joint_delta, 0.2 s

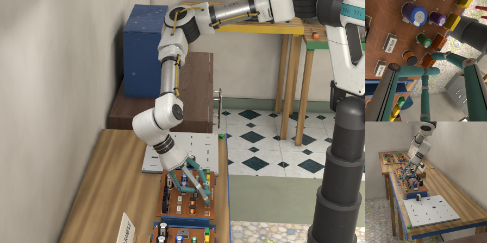R joints 68 50 -99 92 110 -68 -103, 425 -205 50, -39 41 -83, -58 59 56, 30, tips 0 24 184, 18 8 202, -18 8 202. Torso joints 521. Base. Camera 1445 790 1033, -61 -65 -45, -74 67 2

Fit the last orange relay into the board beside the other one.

R498500499500499502500485t500500500i485497496m515496496
